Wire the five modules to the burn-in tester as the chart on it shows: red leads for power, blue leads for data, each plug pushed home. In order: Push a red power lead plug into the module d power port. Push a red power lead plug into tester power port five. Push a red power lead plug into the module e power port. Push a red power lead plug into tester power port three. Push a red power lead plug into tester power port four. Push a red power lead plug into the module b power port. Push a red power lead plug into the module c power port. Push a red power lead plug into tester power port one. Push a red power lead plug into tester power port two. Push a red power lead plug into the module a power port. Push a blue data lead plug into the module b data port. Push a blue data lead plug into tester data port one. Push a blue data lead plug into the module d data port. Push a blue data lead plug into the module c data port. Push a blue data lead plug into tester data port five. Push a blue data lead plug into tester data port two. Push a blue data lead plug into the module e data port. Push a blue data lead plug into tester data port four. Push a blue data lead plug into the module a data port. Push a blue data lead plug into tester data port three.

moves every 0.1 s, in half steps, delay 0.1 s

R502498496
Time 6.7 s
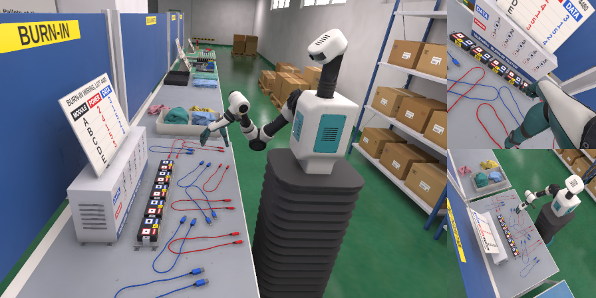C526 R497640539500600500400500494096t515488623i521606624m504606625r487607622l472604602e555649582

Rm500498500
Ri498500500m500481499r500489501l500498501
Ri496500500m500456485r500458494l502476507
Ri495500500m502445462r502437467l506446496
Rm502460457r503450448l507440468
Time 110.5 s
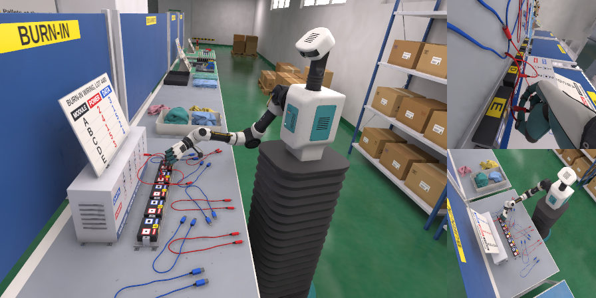C526 R433678554415552487507487401001t516535607i521555610m507546562r490544555l478542550e548655600

R493496485
R493498487
R493496487
R494496485
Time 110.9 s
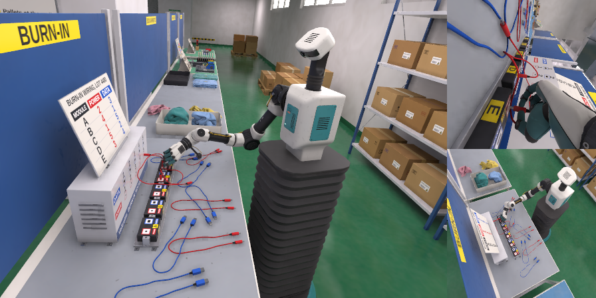C526 R431678552415552487507487401001t516535607i521555610m507546562r490544555l478542550e547656597

R494496485
R494498485
R493498487
hold
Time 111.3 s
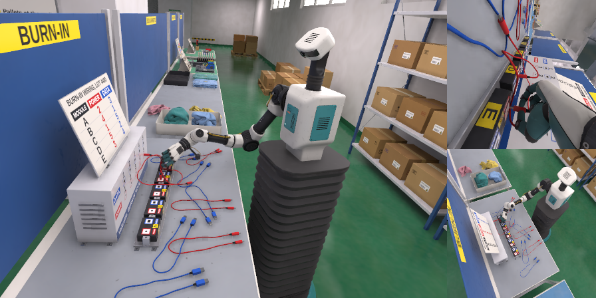C526 R429679549415552487507487401001t516535607i521555610m507546562r490544555l478542550e545656594

hold
R508494507
R513492514
R515490518
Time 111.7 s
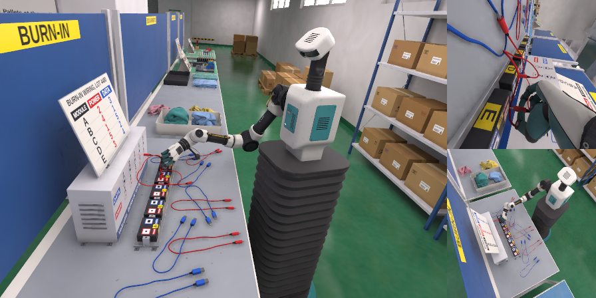C526 R429678549415552487507487401001t516535607i521555610m507546562r490544555l478542550e545656593

R515490515
R510492510
hold
hold
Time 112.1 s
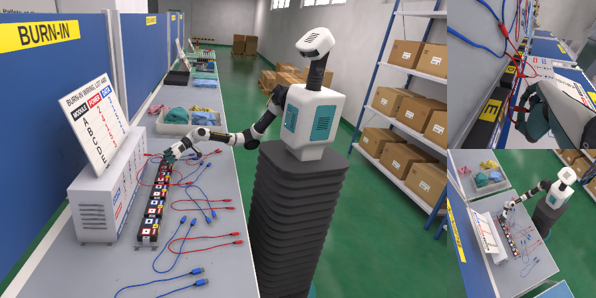C526 R432677552415552487507487401001t516535607i521555610m507546562r490544555l478542550e547656598

hold
hold
R501496498
hold
R500496500
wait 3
R501500498501500498500
R501504498
R502506496
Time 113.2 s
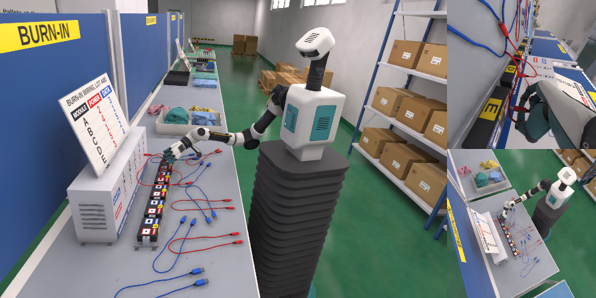C526 R431678553416552487507487401001t516535607i521555610m507546562r490544555l478542550e546656597

R502504496
R501504498
R503506499
hold
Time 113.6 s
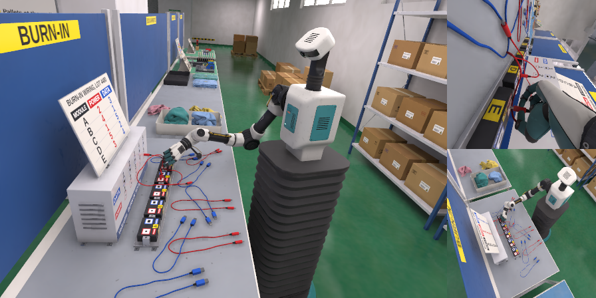C526 R431679552416552487507487401001t516535607i521555610m507546562r490544555l478542550e546656597

Rt503510495i500488492l500500501
Rt503512494i500487491
Rt504514492i501485489
Rt504516491i501484488
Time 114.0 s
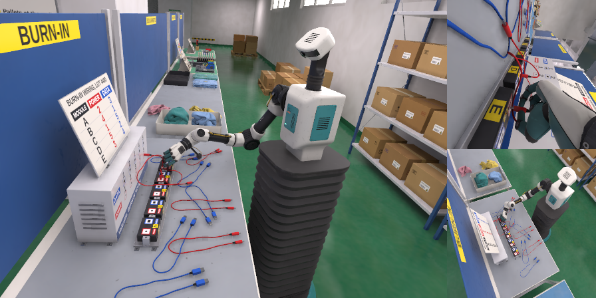C526 R431679552416552487507487401001t516535607i521555610m507546562r490544555l478542551e547656597

Rt504518490i502482487
Rt505519489i504481486
hold
R502500496
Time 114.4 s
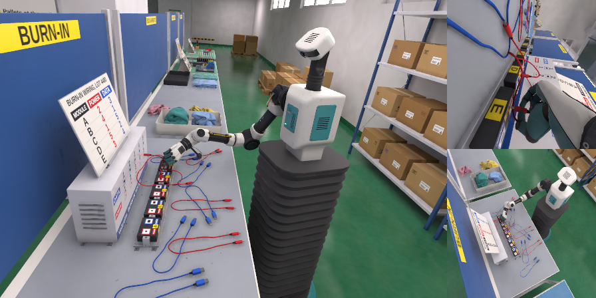C526 R431680553416552487507487401000t515535607i518555609m507546562r490544555l478542551e547656597

R502502496
R504506497
R504508497
R503510499499500497500
R503508499
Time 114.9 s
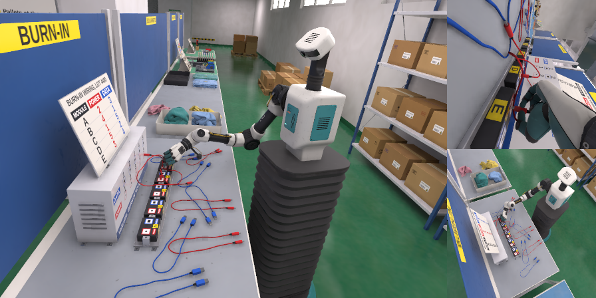C526 R431680553416552487507487401000t515535607i518555609m507546562r490544555l478542551e547656597

hold
hold
R505510498
R507514499
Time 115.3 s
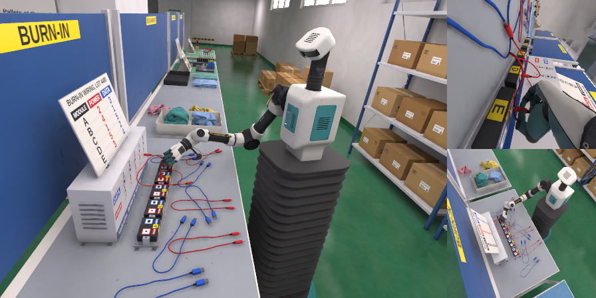C526 R431680553416553487507487401000t515535607i518555609m507546562r490544555l478542551e546656597

hold
hold
hold
R503516499
